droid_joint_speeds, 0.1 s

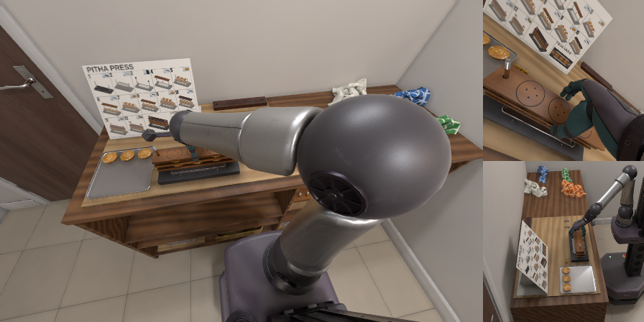R joints -44 6 -8 111 -36 36 62, 455 233 120, 2 3 -100, 100 0 2, 65, tips 15 5 125, 24 85 125, 6 85 125, -11 42 57, -22 41 51. Torso joints 541. Base. Camera 14 142 599, 60 -11 -79, -17 -98 0

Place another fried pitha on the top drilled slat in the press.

[0.00, 0.00, 0.00, 0.00, 0.00, 0.00, 0.00, 0.30, 0.000, 0.000, 0.000, 0.000, -0.010, 0.001, 0.000, -0.012, 0.000, 0.000, 0.007, -0.014, 0.012, -0.016, 0.028, 0.000, 0.000, 0.000, 0.00]
